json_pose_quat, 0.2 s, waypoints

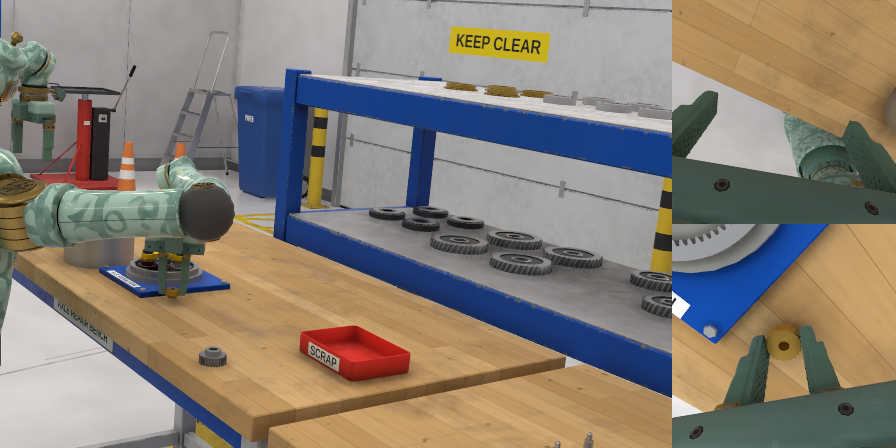R 427 -271 27, -1 0 -100, 70 -72 -1, 28. L 511 337 198, 0 1 -100, 0 -100 -1, 110. Base. Camera -782 -1636 537, 76 62 -19, 64 -76 9
{"right": {"position": [0.427, -0.271, 0.027], "rotation": [0.002, -0.927, -0.375, 0.004], "gripper": 0.028}, "left": {"position": [0.511, 0.337, 0.198], "rotation": [0.003, -1.000, 0.000, 0.002], "gripper": 0.110}, "base": [0.000, 0.000, 0.000]}

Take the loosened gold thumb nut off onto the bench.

{"right": {"position": [0.426, -0.272, 0.018], "rotation": [0.003, -0.961, -0.276, 0.004], "gripper": 0.000}, "left": {"position": [0.511, 0.338, 0.198], "rotation": [0.000, -1.000, -0.001, 0.000]}}
